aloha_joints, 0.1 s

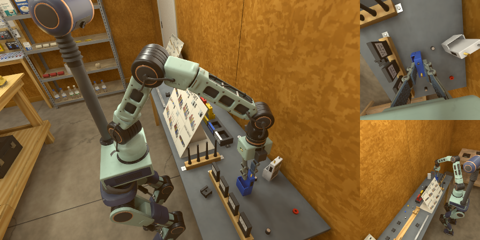R joints 51 30 22 96 -14 56 -111, 452 -290 953, 0 -1 -100, 100 -5 0, 20. Torso joints 329. Base. Camera 114 -658 1590, 18 77 -61, 95 -30 -9
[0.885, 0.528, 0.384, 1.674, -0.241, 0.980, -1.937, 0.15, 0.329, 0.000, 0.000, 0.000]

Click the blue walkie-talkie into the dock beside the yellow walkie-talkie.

[0.886, 0.508, 0.387, 1.661, -0.230, 1.012, -1.935, 0.00, 0.329, 0.000, 0.000, 0.000]
